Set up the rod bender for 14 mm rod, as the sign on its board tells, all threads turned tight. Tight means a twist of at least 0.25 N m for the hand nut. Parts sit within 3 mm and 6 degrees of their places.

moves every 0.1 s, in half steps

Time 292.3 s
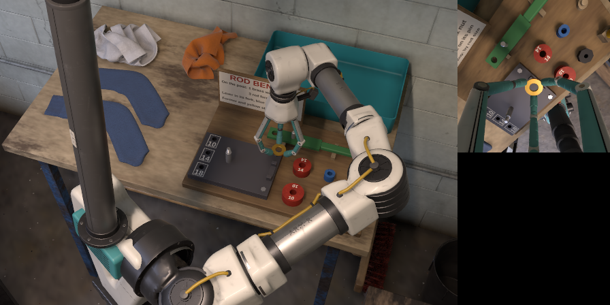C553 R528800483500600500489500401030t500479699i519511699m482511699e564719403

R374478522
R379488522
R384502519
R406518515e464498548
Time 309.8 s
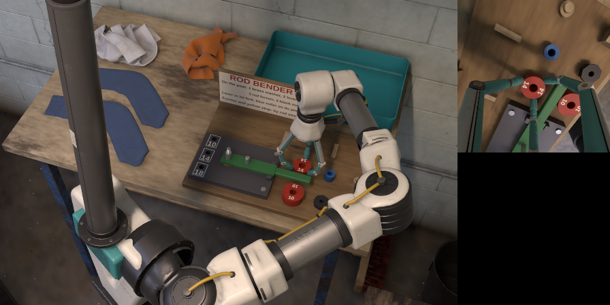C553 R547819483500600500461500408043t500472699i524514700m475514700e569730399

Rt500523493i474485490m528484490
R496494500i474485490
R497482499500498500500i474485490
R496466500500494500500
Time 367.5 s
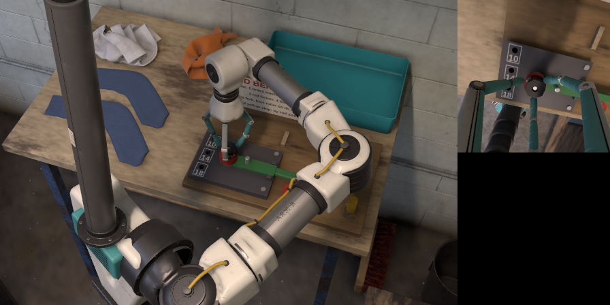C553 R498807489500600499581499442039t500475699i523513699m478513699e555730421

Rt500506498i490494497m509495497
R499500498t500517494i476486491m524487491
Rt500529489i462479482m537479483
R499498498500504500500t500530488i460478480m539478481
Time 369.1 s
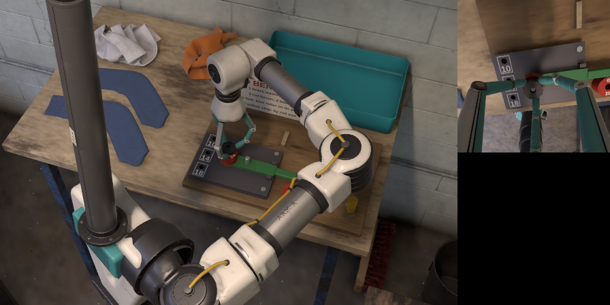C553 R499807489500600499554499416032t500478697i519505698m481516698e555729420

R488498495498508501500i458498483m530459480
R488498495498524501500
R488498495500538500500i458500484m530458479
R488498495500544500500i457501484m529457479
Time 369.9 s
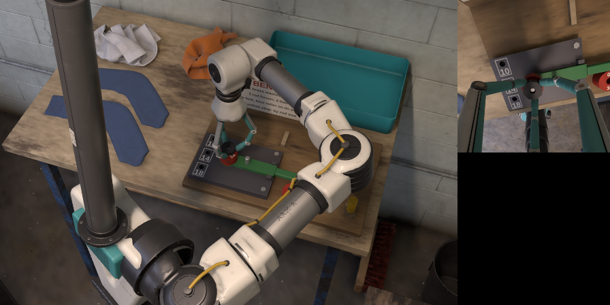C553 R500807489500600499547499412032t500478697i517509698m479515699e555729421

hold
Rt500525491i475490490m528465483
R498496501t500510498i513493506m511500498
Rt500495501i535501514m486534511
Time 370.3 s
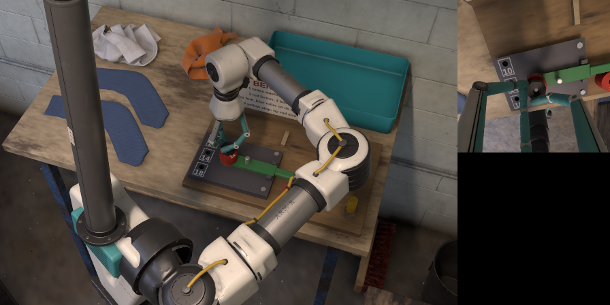C553 R498807490500600499546499411026t500482696i481511684m492483689e554729421

R504492494t500494501i536502513m485531510
R508490494t500494501m487528508
R516480496502502499500t500496501i517504506m495513503
R536466491505504497500t500498500i516504505m499503500
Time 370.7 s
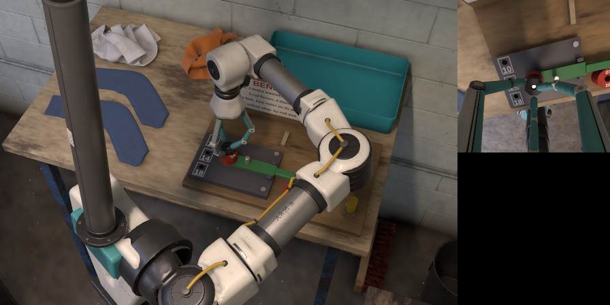C553 R499804489500600499546499411033t500475698i511510695m476515699e555728420

R562460484507506496500t500499500i513503504m500501500
R590470478509508495500t500498501i507502502m500500501
R611486474509508495500t500497502i504502501m499500501
R620500472511508495500m499500500
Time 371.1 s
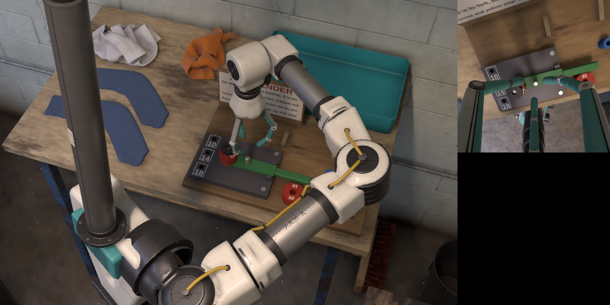C553 R514799486502600504542503409044t500472699i524514699m475515700e562725409

R625506472511510495500t500498501i501501500
R624510470512510496500t500499500m499500500
R625512472512510496500
R625516472512510496500e537518411
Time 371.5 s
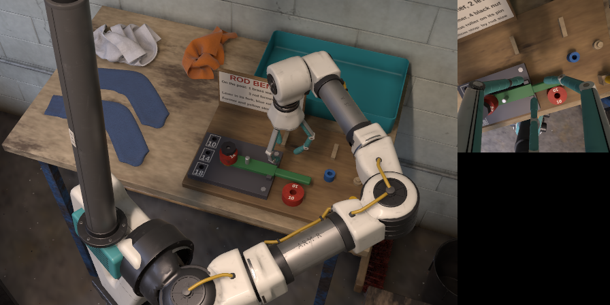C553 R537801481505599511537509407046t500471699i525515699m475515699e572728393

R621520473511508495500e531520416
R612530474511508495500e526524424
R600542476511508495500e522530433
R570548484509508495500
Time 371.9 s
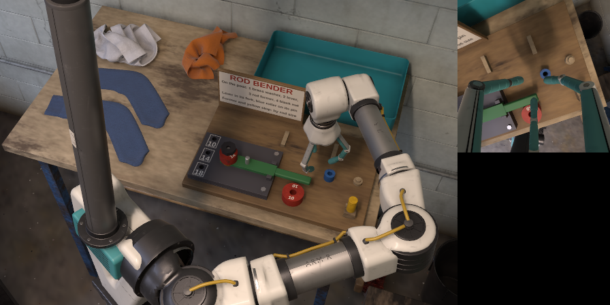C553 R559806477508598518532514406046t500471699i525515699m474515699e577732379

R540546491
R514528497504502498500
hold
hold
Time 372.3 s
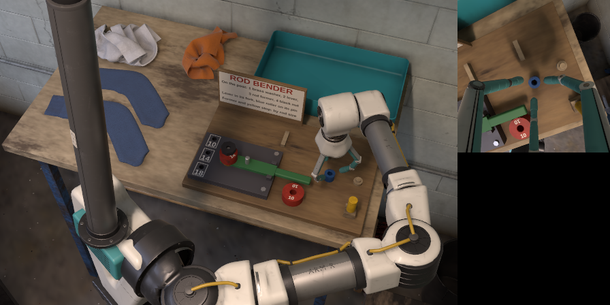C553 R564812476509598520530517406046t500471699i525515699m474515699e578735375

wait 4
R496496502
hold
hold
hold
R501510502
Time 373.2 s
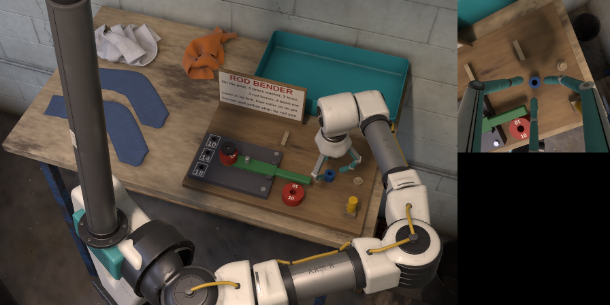C553 R564812476509597520530517406046t500471699i525515699m474515699e578735375

R503522505
R502530504
R499532503
R497530499
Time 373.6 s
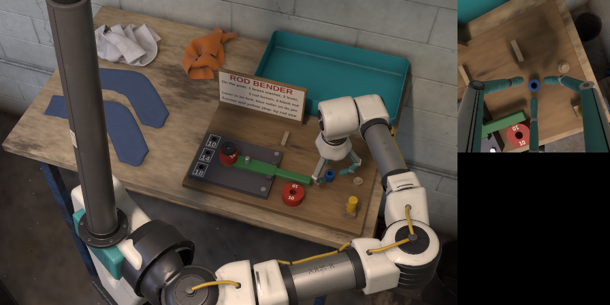C553 R565817477509597520530517406046t500471699i525515699m474515699e578738376

R497526499
R498514501
hold
hold
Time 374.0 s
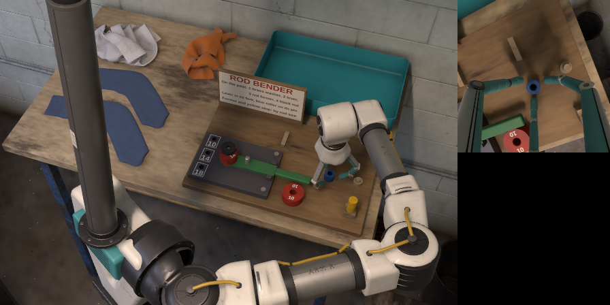C553 R565821477509597520530517406046t500471699i525515699m474515699e578739376

hold
Rt500505500i496498500m504497500
R497498499
Rt500505500i496498500m504497500
Rt500505500i496498500m504497500
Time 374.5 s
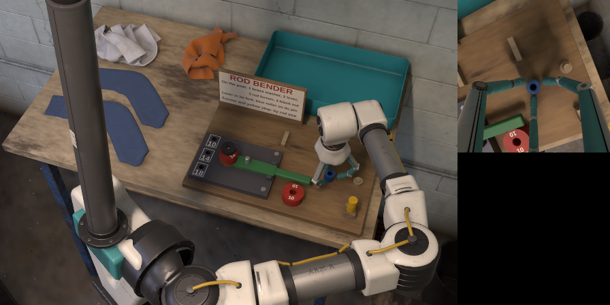C553 R565821477509597520530517406035t500477699i521512699m479512699e578739376

Rt500505500i496498500m504498500
Rt500505500i496498500m504498500
Rt500505500i497498500m504498500
Rt500505500i496497500m504498500
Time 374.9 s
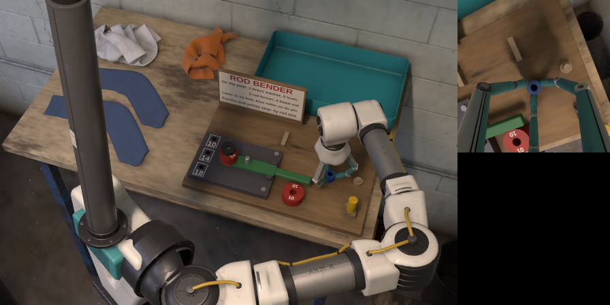C553 R565821477509597520530517406026t500482700i517510699m483510700e578739376

Rt500501500i499499500m501499500
Rt500507497i492495497m508495497
Rt500513495i484490494m516490494
Rt500517494i479488491m521488491
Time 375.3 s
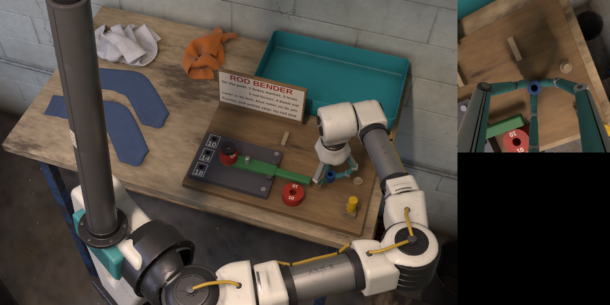C553 R565821477509597520530517406023t500484699i516510699m485509699e578739376

R496488500
R496470500t500515495i480488492
R481446503
R456424507498500501500i481487492
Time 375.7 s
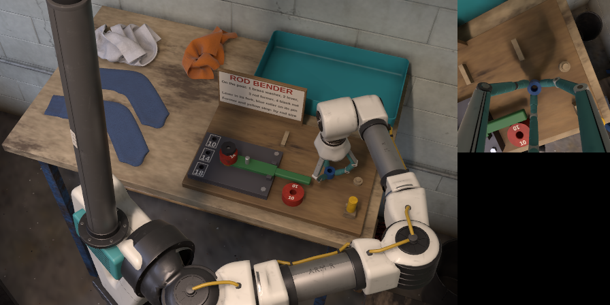C553 R563815477509597520530517406022t500484699i515510699m485509699e578738376

R425418512
R398424516496500502500e483452545
R380440517e480460553
R371452517496500502500e477464559
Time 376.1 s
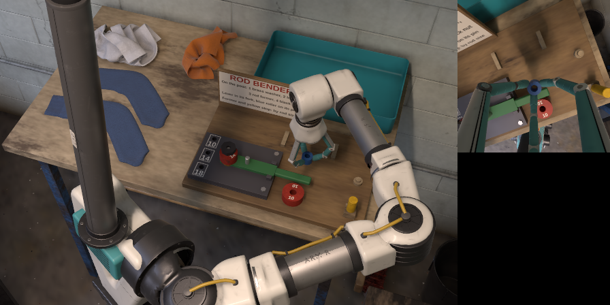C553 R546803479508598519530515406022t500484699i516510699m485509699e575730383

R368464519
R366470520496498502500
R368482519496500502500
R374496518496500502500
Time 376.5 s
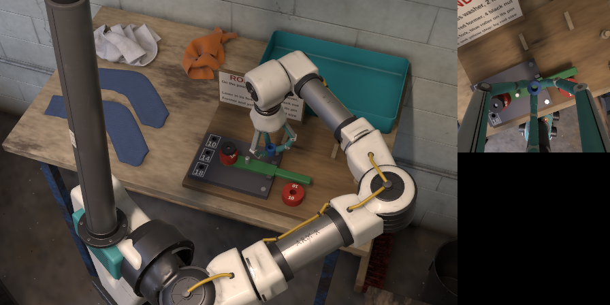C553 R522798483508598517530514406022t500484699i516510699m485509699e569724397

R396514513496500502500
R432528508
R466530504
R487518500
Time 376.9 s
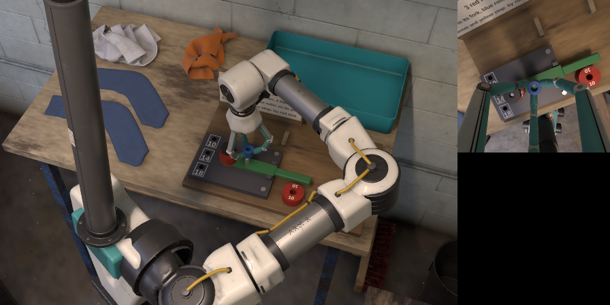C553 R511803484507599515530513405022t500484699i516510699m485509699e564725406

hold
R497500499
hold
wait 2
R496506502499500498500
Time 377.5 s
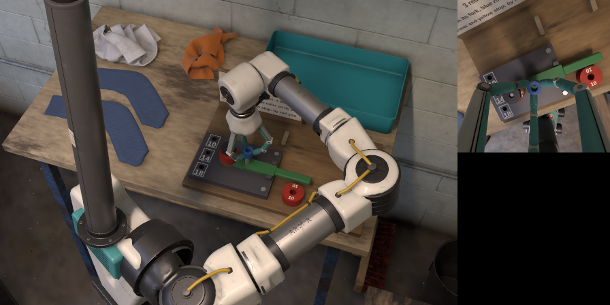C553 R511804484507599516530513405022t500484699i516510699m485509699e564726406

R495514503496500497500
R495524503
R495528503
R496534502
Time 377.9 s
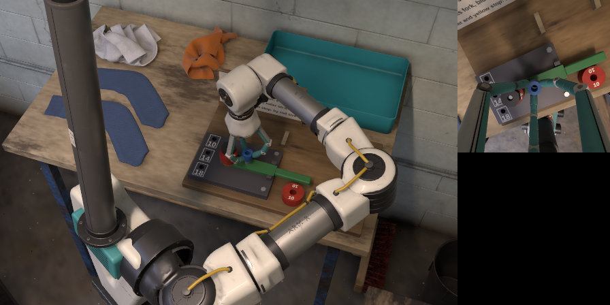C553 R511807484508599514530511405022t500484699i516510699m485509699e564728408

R497534499
R497524499
hold
hold
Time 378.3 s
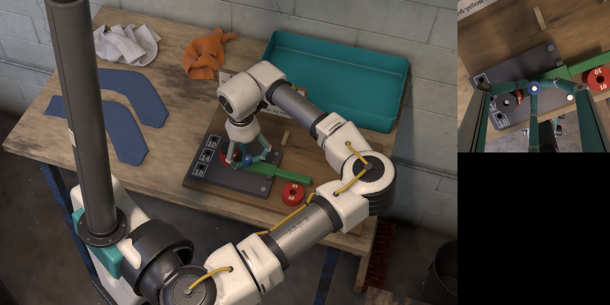C553 R511812484508599514530511405022t500484699i516510699m485509699e564730409

hold
Rt500511496i485491494m516492494
Rt500504499i495497498m505497498
R498496501t500499500i501500500m499500500
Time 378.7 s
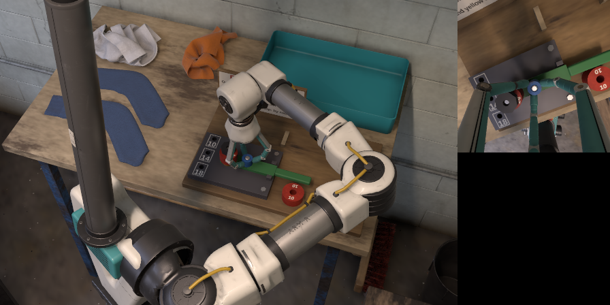C553 R511812484508599514530511405024t500483699i516510699m484510699e564730409

R498492501t500499500i501500500m499500500
R497482499t500498500i501500500m499501500
R501468497501500497500t500498500i502501500m498501500
R518452486504500494500t500495500i504502500m496502500e509464473
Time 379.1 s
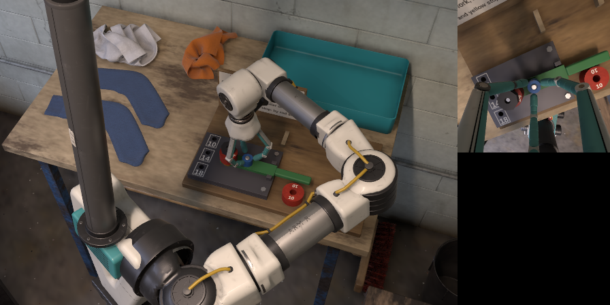C553 R511809484508599514530511405029t500480699i519511699m482511699e564729408

R541442474507500492500t500495500i503502500
R567444459508500489500i502501500
R587456446508500489500
R598470441510500488500
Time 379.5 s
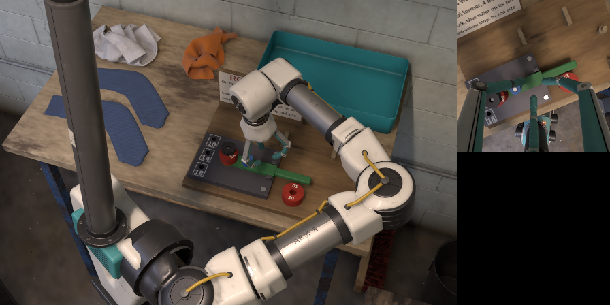C553 R524800477514597520531514406036t500476699i521513699m479512699e568722397

R603476438509500486500t500499500
R603480438509502486500
R603482438509502486500
R603484438509500486500e523502378
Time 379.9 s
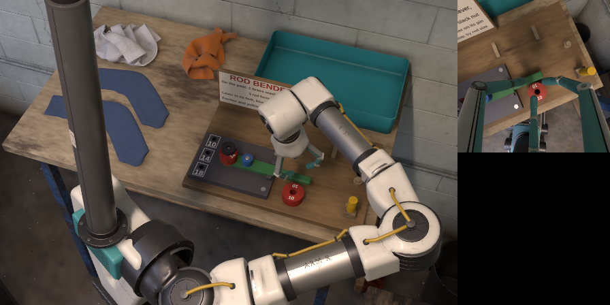C553 R544797466522594526532518407037t500475699i521513699m479512699e575722376

R603484438509500486500
R603486438509500486500
R601492439509502486500
R597506443508500489500
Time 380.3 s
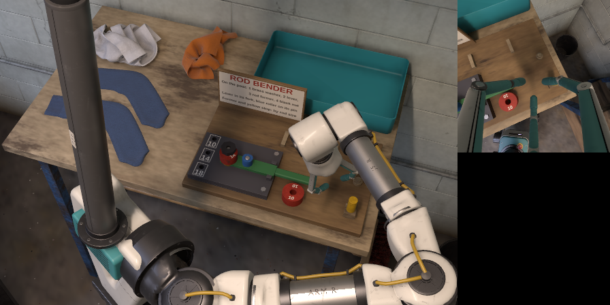C553 R564795455529590531533521408037t500475699i521513699m479512699e577724354

R586520449508500489500
R561532462506500490500
R534534478
R512524492502502495500
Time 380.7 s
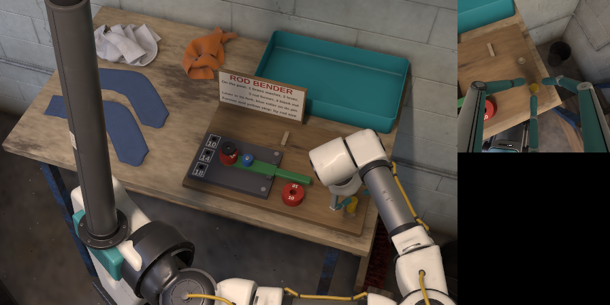C553 R575800449533588534534523409037t500475699i521513699m479512699e577730341

hold
hold
hold
R496508500500498500500e499504494
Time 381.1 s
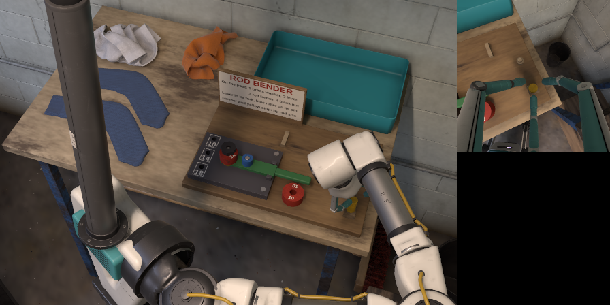C553 R575801449534587534534522409037t500475699i521513699m479512699e577731341

R496520502e501508493
R496534502e502512495
R496538502
R496538500
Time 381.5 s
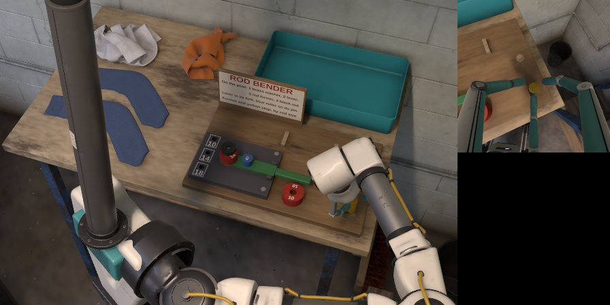C553 R575807449534587535535523409037t500475699i521513699m479512699e577732341

R497532499
R497522499
hold
hold
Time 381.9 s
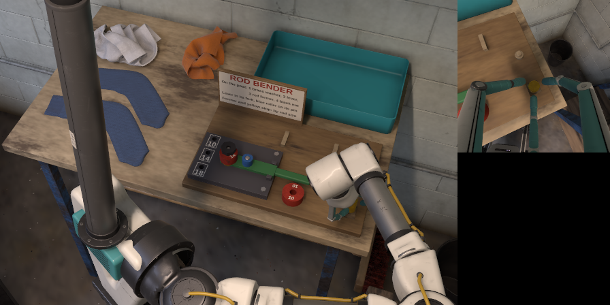C553 R575811449534587535535523409037t500475699i521513699m479512699e578734341

hold
Rt500501500i498499500m502499500
Rt500503500i496498500m504498500
Ri496498500m504498500
Rt500503500i497498500m504498500
Rt500503500i497497500m504498500
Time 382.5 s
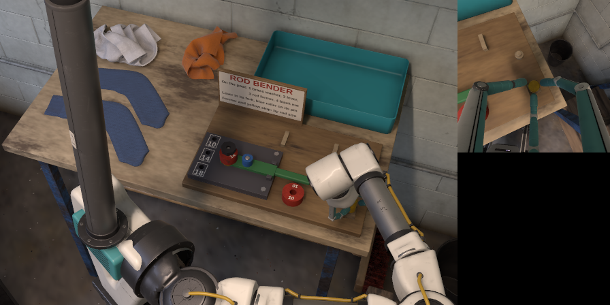C553 R575811449534587535535523409028t500478699i517510699m483510699e578734341

Rt500503500i497498500m504498500
Rt500503500i496498500m504498500
Rt500503501i500501500m499500500
Rt500503501i501500500m499500500
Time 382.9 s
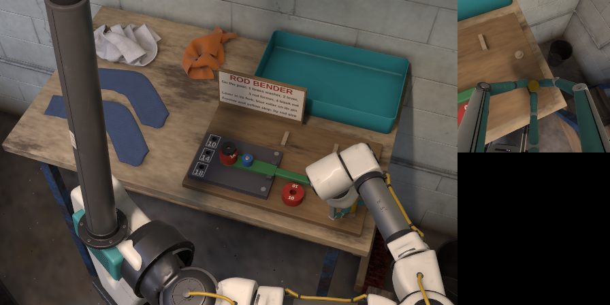C553 R575811449534587535535523409023t500482700i515509700m485509700e578734341

Rt500502499i494496498m506496498
Rt500508496i486491495m514492495
Rt500514494i479488492m521488492
R498494501t500515495
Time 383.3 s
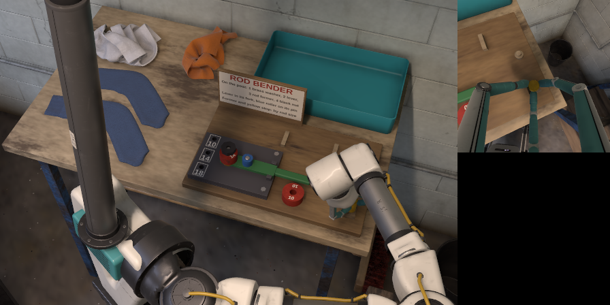C553 R575811449534588534535522409018t500484698i514508699m488506699e578734341

R498480501i480488491
R496462502
R493436504500496500500i480487491
R486416507498492501500
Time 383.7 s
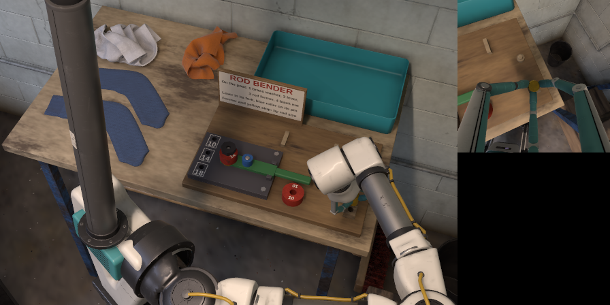C553 R574804450533588535536522409016t500484698i513509699m489505699e577732341

R468404516495486503500e496460509
R446398526492482502500i481486492m517492493e495450530
R424406539492480502500e495446552
R407422546492480502500
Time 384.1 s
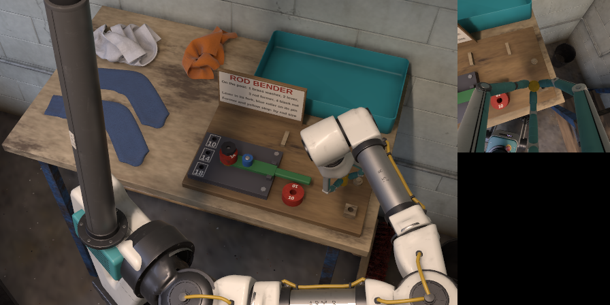C553 R564787455528590534545519413017t500484698i514508699m489505698e577723346

R397442553492480502500t500513496i481485491
R391454554495480503500
R387466556495480503500
R385476557495480503500e482466592
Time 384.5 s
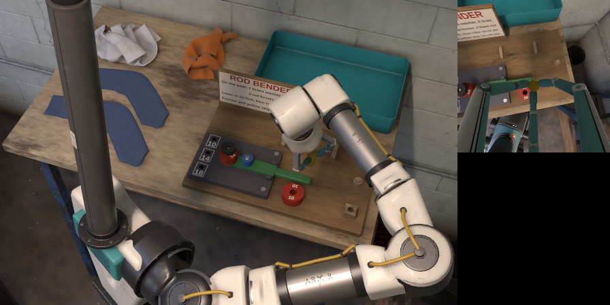C553 R545780464523591534555516418017t500484698i514508699m489505698e575716362

R384484560495480503500
R384488558495480503500
R384494558495480503500
R384498558495480503500i481484491
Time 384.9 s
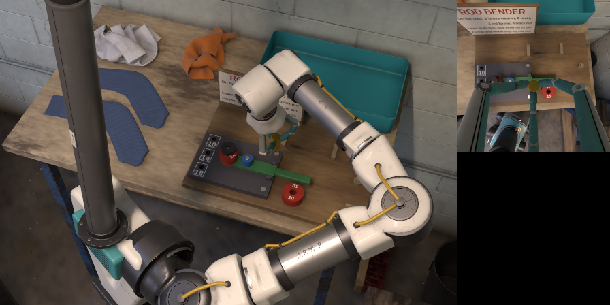C553 R524779475518593533565514425017t500484698i514508699m490505698e570710382

R384504558497478504500
R384510558497478504500e460496593
R387520556497478504500
R389528555497480504500
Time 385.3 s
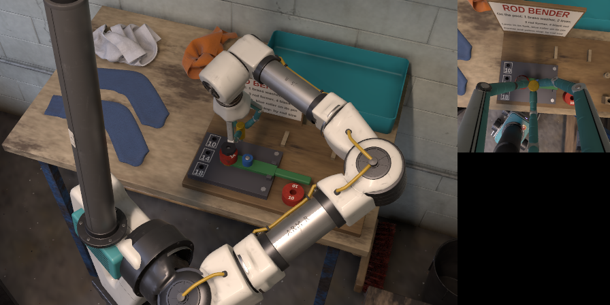C553 R504781485511594532574514434017t500484698i515507699m490505698e562709400

R394546552497480504500
R404560549499480503500
R422578540499480503500
R440588528499480503500
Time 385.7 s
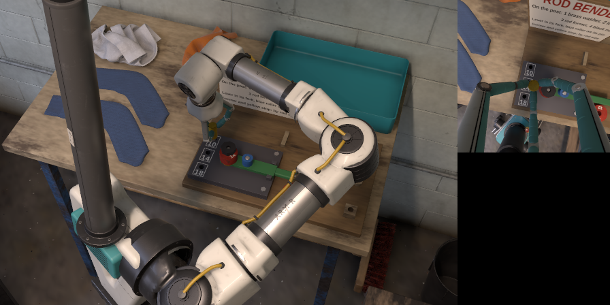C553 R487793493506595532581514443017t500484698i515507699m490505698e554714416

R465578516499484503500
R483560506499488503500
R494532501t501513496i480484490m515493494
hold
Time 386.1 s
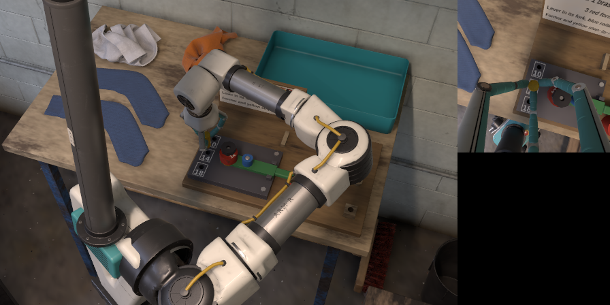C553 R484803495503595531584515449017t500483698i515507699m490505698e553722420

R497502499
hold
hold
R499508498502500499500
R500516496504500500500
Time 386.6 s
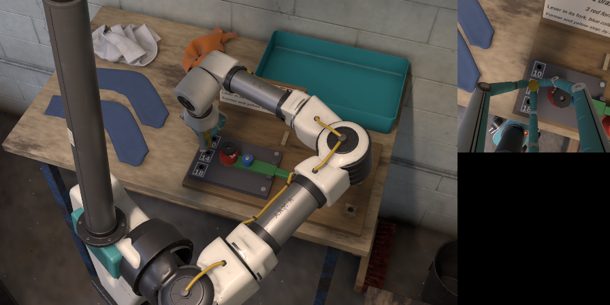C553 R484804495502595532585515449017t500483699i515507699m490505698e553722420

R502524495e506506495
R501524497t501514495m514492494e504508498
R497526499
R496524500
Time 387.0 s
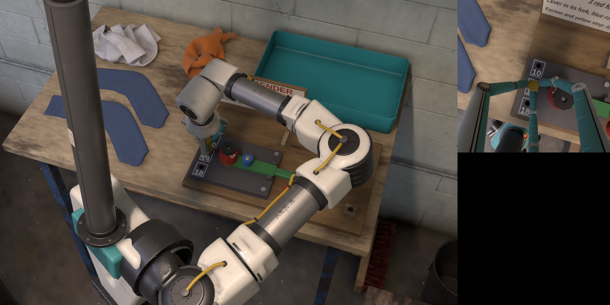C553 R485809494502594533584516449017t500483698i515507699m490505698e554724420

R496516500
hold
Rt501513496i480484490m513493495
hold
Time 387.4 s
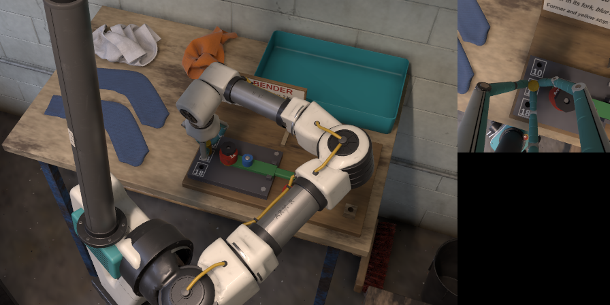C553 R485811494502594533584516449017t500483698i515507699m490505698e554725420

hold
Rt501507498i490492496m506496498
R498498501t500501500i500500501m501500500
Rt500499500i501500500m499501500
R498494501t500498500i501500500m499501500
R498482501t500498500i501501499m498501500
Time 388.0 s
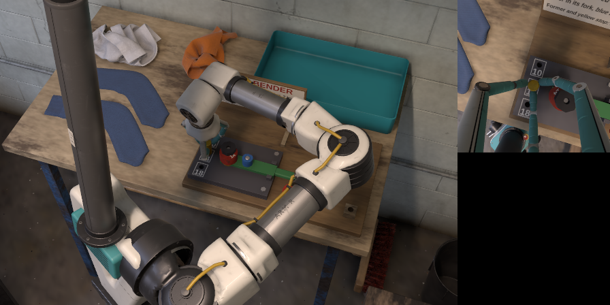C553 R485811494502594533585516449021t500481699i517508700m488506699e554725420

R496462497502500499500t500498500i502501500m498501500
R497432486506500499500t500492500i507505500m489506500
R495406469512500501500t500486500i511508500m485509500
R497394445516500501500t500482501i514509500m482511501
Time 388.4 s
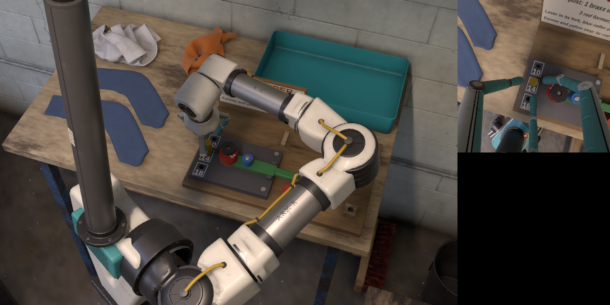C553 R485798491502593538584518450047t500468699i526515699m475514699e555719416

R498394427517500502500t500482501i515509500m484510501
R496402414517498502500t500483500i515509500m484510500
R497412411516498501500t500484500i515509500m485509500
R496432426513500500500t500484500i515509500m485509500e523458427
